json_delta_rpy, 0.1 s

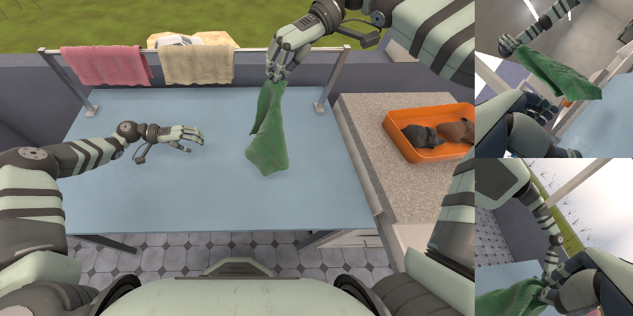R 495 -83 1214, -13 33 -93, -43 83 36, 2, tips 13 29 105, 18 43 106, 2 43 108, -10 39 103. L 514 144 938, 1 -69 -72, 0 72 -69, 56, tips 12 -5 105, 18 -74 105, 4 -74 105, -11 -73 102. Base. Head 0 57. Camera 125 1 1475, 54 0 -84, 0 -100 0

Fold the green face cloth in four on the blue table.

{"right": {"grip": 0.00}}
